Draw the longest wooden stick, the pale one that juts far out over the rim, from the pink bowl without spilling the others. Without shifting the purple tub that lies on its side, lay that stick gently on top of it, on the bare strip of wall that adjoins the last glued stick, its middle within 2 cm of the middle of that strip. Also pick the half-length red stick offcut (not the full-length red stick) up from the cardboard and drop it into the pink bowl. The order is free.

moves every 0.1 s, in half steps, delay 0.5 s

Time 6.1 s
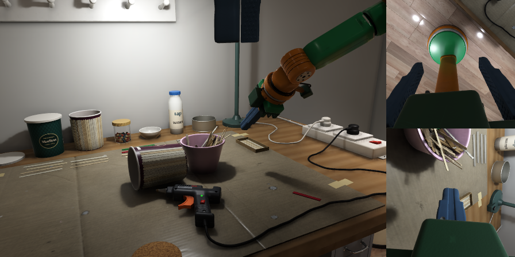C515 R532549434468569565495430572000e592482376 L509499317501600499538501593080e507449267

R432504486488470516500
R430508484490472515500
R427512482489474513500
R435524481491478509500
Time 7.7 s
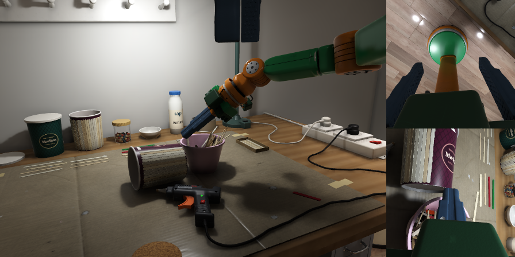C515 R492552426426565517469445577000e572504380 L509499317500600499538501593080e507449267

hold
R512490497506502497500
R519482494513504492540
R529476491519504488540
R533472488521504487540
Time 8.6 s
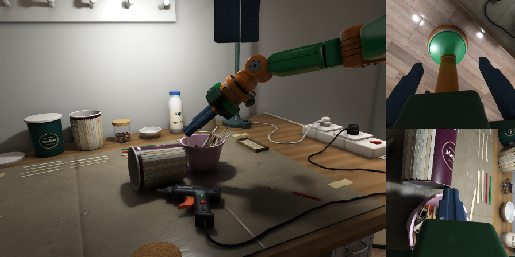C515 R494550425429567523468441574008e576501381 L509499317501600499538501593080e507449267

R540494497522506483500
R544500499522508483500
R546506501524508483500
R547512503524506483500
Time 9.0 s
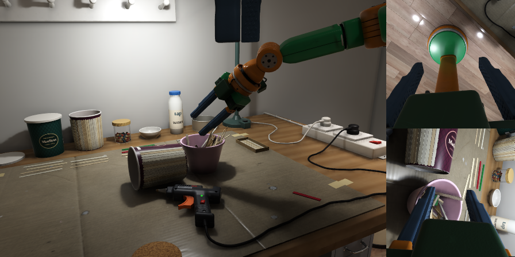C515 R502544424438568538466433565044e583492380 L509499317501600499538501593080e507449267

R547512505524506483500
R547512505522508485500
R545514503522508485500
R539514505522508485500
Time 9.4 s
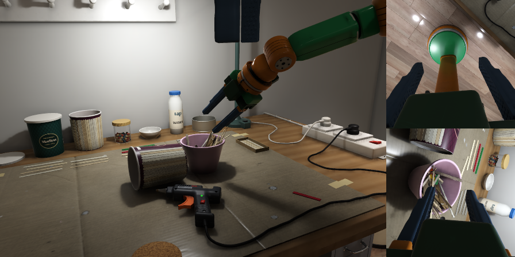C515 R510543424448567553461426555044e587487379 L509499317501600499538501593080e507449267

R525516509520506486500
R513518511517506488500
R505520511515506490500
R501518510511504493500
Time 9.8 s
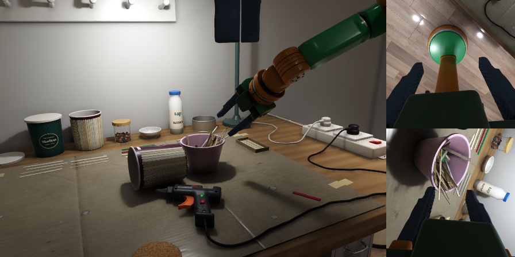C515 R520546426458561567456422544044e589485378 L509499317501600499538501593080e507449267

R499510506
R500502500
hold
hold
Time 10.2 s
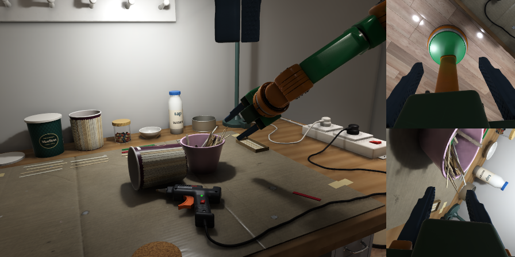C515 R524549428467555577450421535044e587488379 L509499317500600499538501593080e507449267

R497508508502500500471
R492514521
R491516523
R492512521
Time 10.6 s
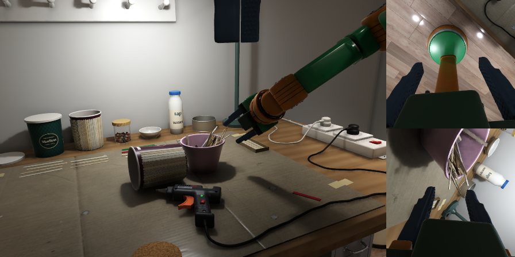C515 R524552430469553579449421533044e585492379 L509499317500600499538501593080e507449267

R496508515
R497504508
R497504506
R497504506
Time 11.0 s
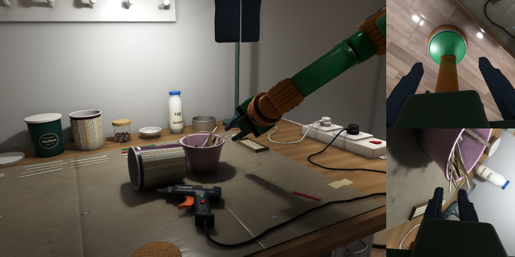C515 R523554433469552579449421532015e584494380 L509499317500600499538501593080e507449267

R499504506
R498504504
hold
hold
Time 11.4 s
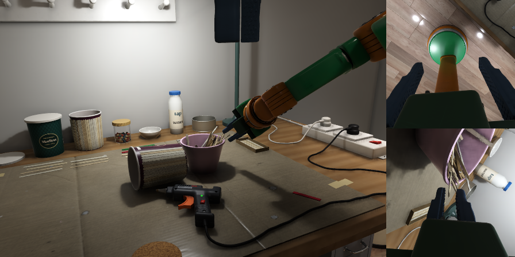C515 R522556436469552579449421532015e582497380 L509499317500600499538501593080e507449267

hold
R502498498500500500485
hold
hold
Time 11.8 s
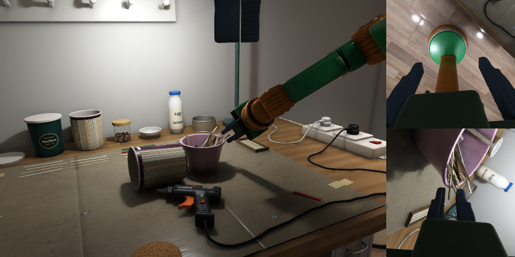C515 R521557438469552579449421533015e582498380 L509499317501600499538501593080e507449267

hold
R505490495
R511472491
R515452488496498502500
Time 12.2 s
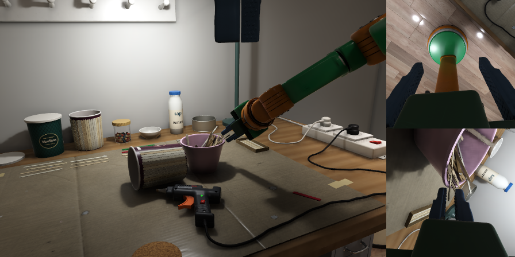C515 R521557438469553579449421533002e581498380 L509499317501600499538501593080e507449267

R519432490493498505500
R519420492489498507500
R515418490485496510500e540442479
R499438488482494514500e534460480
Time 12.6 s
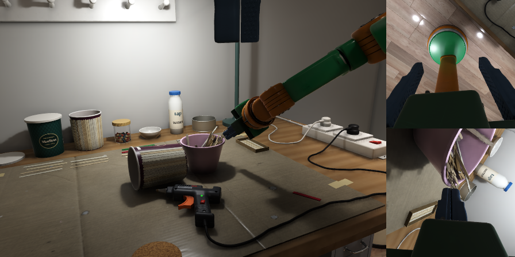C515 R521556437469553579449421533000e582498380 L509499317501600499538501593080e507449267

R476472487474492519500e511488493
R460500489470492520500
R452512487470490520500
R450516486470490522500
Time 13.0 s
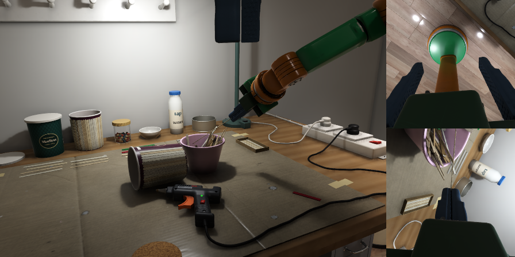C515 R525542435466556575451421537000e588486378 L509499317501600499538501593080e507449267

R452516486470490522500
R454516487470490522500
R454518487470492520500
R452520487470492520500
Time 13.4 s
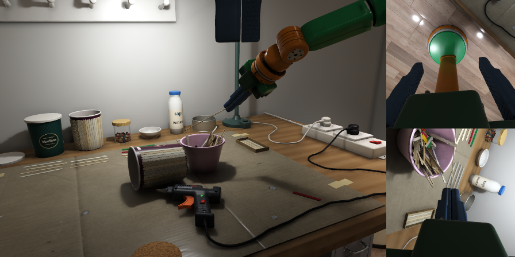C515 R520537433454565561458424549000e592482376 L509499317501600499538501593080e507449267

R452524486472492519500
R452528484476492517500
R453536481480494514500
R460538483485496510500
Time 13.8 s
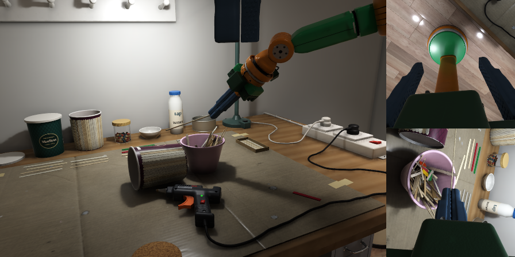C515 R509542431440569541464431563000e588487379 L509499317500600499538501593080e507449267

R468536484491496505500
R478524486496498502500
R491510491
R500502496500500500500
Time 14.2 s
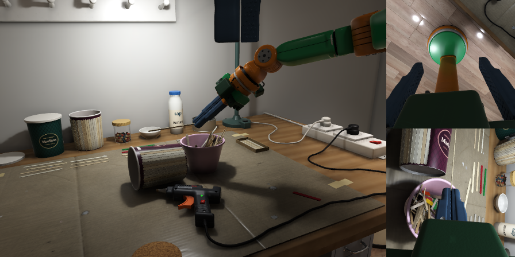C515 R498547428429567522468441574000e580496381 L509499317500600499538501593080e507449267

hold
hold
R502498496
hold
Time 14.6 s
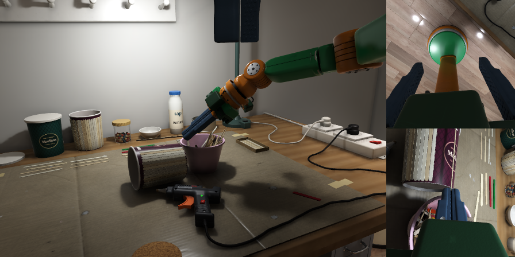C515 R492554425426565516469445577000e573503380 L509499317500600499538501593080e507449267

hold
R503504490
R502508484500500502500
R502510482500498502500
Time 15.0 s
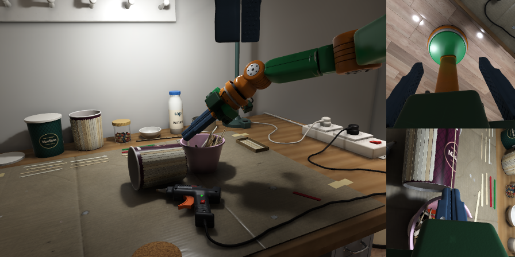C515 R492554426426565516469445577000e572503380 L509499317500600499538501593080e507449267

R500508484
R501508488
R501508490
R501506492
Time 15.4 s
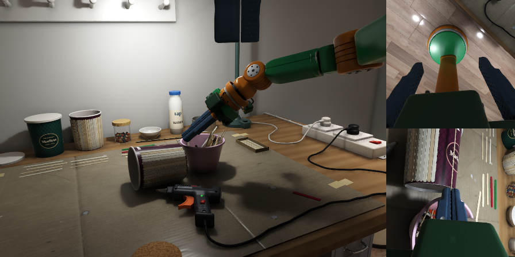C515 R492555424426565516469445577000e573503380 L509499317501600499538501593080e507449267

R502504496498500500515
hold
hold
hold
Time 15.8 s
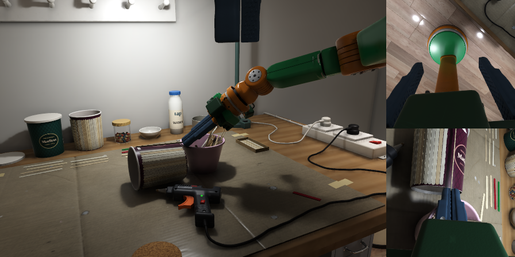C515 R492557422425564516469444577000e574504380 L509499317501600499538501593080e507449267

R504496496502500500504
R515482494500504498500
R531466490496508496500
R549446486491514495500
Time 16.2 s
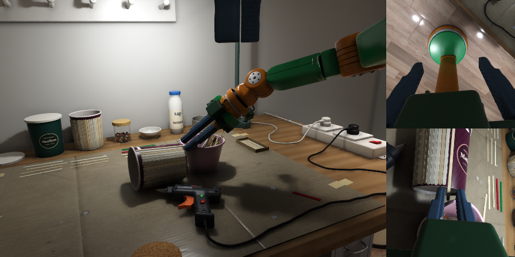C515 R492558422425564515469445577015e574504380 L509499317501600499538501593080e507449267

R562436481487518491500
R566444476485522490500
R561458473484526488500
R555476469482528486500
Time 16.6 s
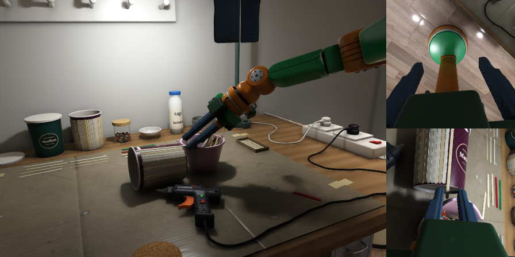C515 R494556422426565517470446578019e576503380 L509499317501600499538501593080e507449267

R551488470482528486500
R549494470482528486500
R549496470480528484500
R549496470480528484500
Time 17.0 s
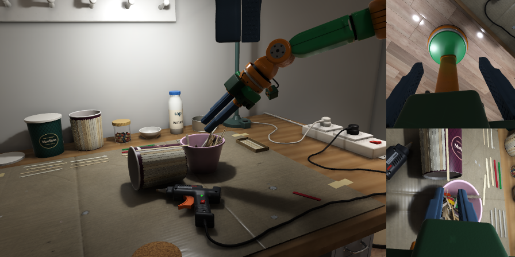C515 R507544418433571521479454586019e586488379 L509499317501600499538501593080e507449267

R549496470482528486500
R549498470482528486500e510478485
R549502470482528484500e507484489
R551512472482530484500
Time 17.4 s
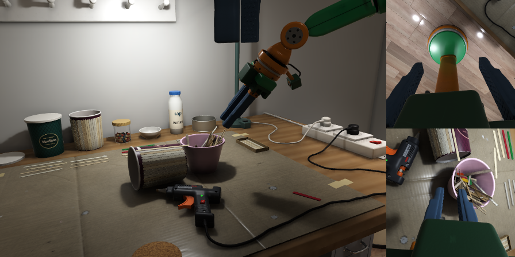C515 R518542413446581525494466594019e592476375 L509499317501600499538501593080e507449267

R551522472482530484500
R551532470482530484500
R553540470482530484500
R553546470482528484500
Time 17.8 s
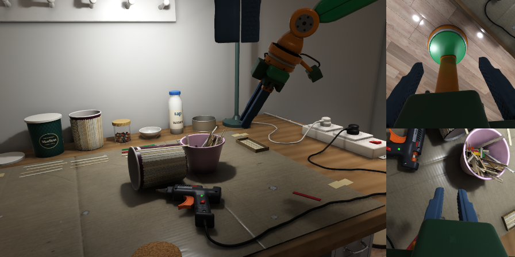C515 R528541407460588524511478597019e594469371 L509499317501600499538501593080e507449267

R553546472482528484500
R553546472482530484500
R553548472484530486500
R551552472484528486500
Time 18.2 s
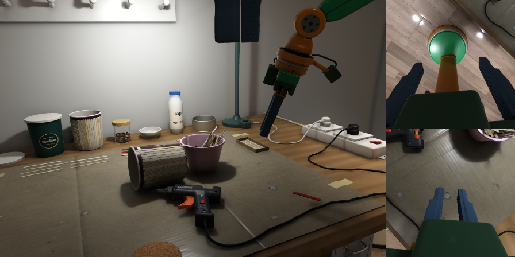C515 R539547402475595520530488595019e594466370 L509499317501600499538501593080e507449267

R547556474484526486500
R538560477488520487500
R524560485493512493500
R515552490496506496500
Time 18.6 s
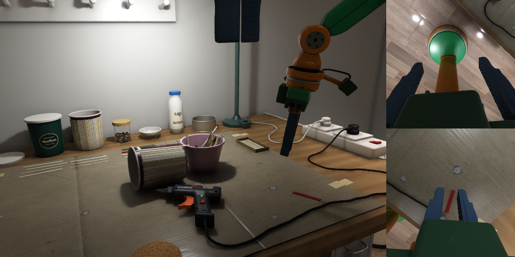C515 R550557397489599511549496587019e592467371 L509499317501600499538501593080e507449267

R505538495
R504520496
R502504498502502500500
hold
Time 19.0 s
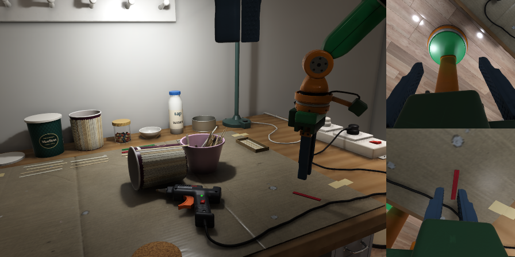C515 R558570392499600502563499578019e590472374 L509499317500600499538501593080e507449267

hold
R500500498
R502504500500498500500
R504508502
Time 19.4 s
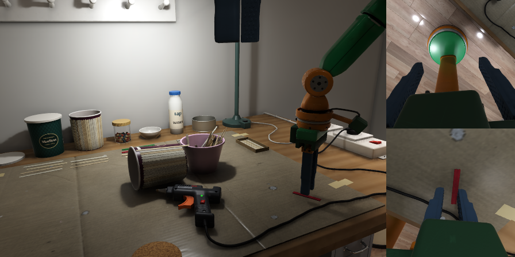C515 R559577392500600501564500577019e589478377 L509499317500600499538501593080e506449267

R504508502500498500500
R504508504
R504508504
R504508500
R502508498
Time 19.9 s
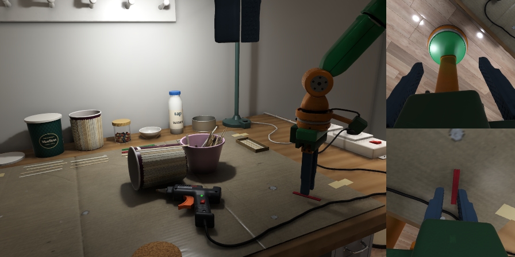C515 R559577392500600501565499576019e589478377 L509499317501600499538501593080e507449267

R500508498
R500506498
R502506498
R502506498
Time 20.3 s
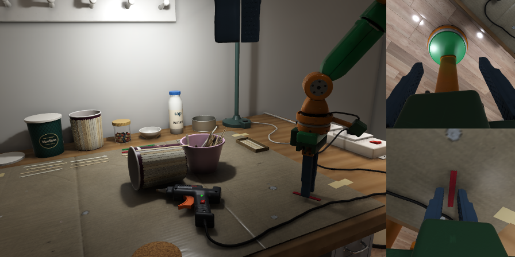C515 R560579393500600501564500577019e588480377 L509499317501600499538501593080e506449267

R502500498
hold
hold
R500500498
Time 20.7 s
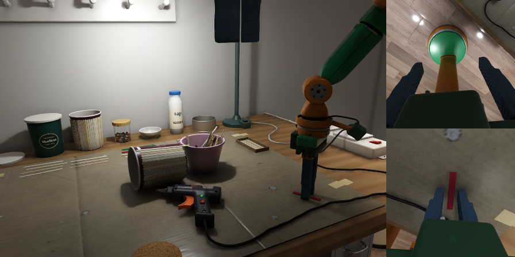C515 R560581393500600501564499577019e588481378 L509499317501600499538501593080e506449267

hold
hold
R500500498500500500481
hold
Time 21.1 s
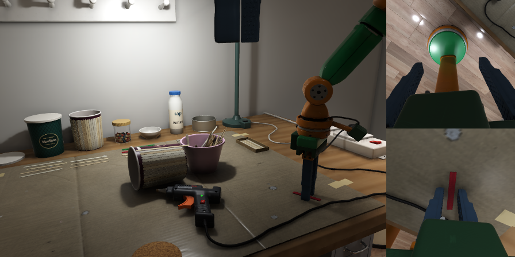C515 R560581393500600501564500577019e588481378 L509499317501600499538501593080e507449267

hold
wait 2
R502492498
R502482498
R500468496
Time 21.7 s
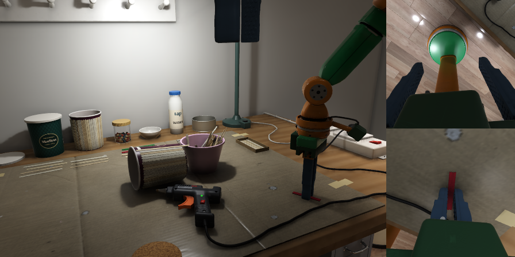C515 R560581393500600500564500577008e588481378 L509499317501600499538501593080e507449267

R500456496
R500456496
R500464498500498500500
R502478498
R502492498500500500500
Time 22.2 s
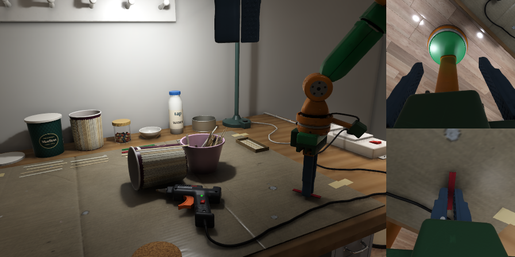C515 R560579393500600501564499577008e588480377 L509499317501600499538501593080e507449267

R500498498
hold
hold
R489490505504500502500
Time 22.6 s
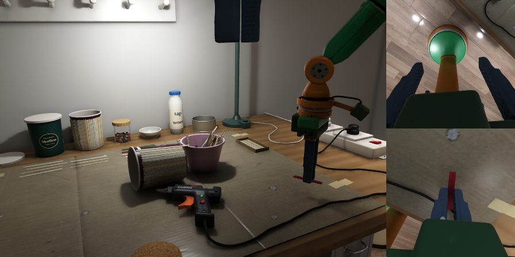C515 R560570393500600501563499577008e590473375 L509499317501600499538501593080e507449267

R472478517509500505500
R451464532513500507500
R435452546515500510500
R424446553518498512500
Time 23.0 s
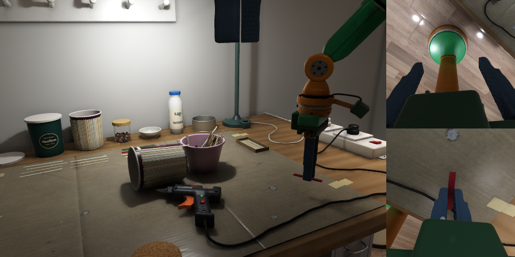C515 R560570393500600501564499577008e590473375 L509499317501600499538501593080e507449267

R420442556521498512500
R418440556523500511500
R416440556522500514500
R418446554522498514500
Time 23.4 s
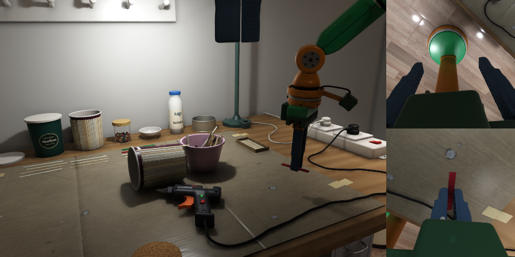C515 R553564398497600507564496577008e590472375 L509499317500600499538501593080e507449267

R428456553521498512500e460624517
R432466554521502512500
R420478558521502512500
R412492559523500511500
